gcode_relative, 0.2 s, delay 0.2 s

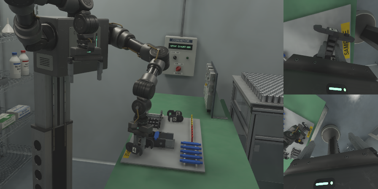R 391 -260 408, 0 0 -100, -33 -94 0, 110. L 481 13 49, 0 0 -100, -100 -3 0, 27. Base. Camera 1267 -1162 687, -54 80 -26, 82 57 6

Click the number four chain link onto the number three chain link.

T2 G91 G1 X-18.3 Y42.0 Z15.6 A0.2 B0.2 C14.2 S0.0
